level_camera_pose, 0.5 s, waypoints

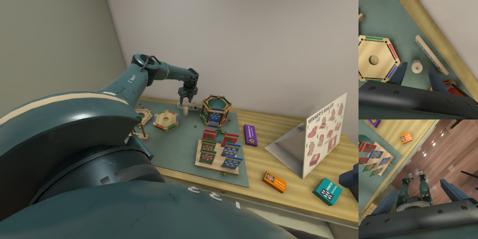R 307 196 25, 0 100 0, 67 0 -74, 110. L 43 475 668, -11 97 24, 91 0 41, 55. Base. Head 48 44. Camera 594, 0 69 72, 100 0 0
R577549256500600500567500426110 L511619417489597524591500541055 B500500500 E500500

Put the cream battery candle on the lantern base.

L511634416489597524591500541048
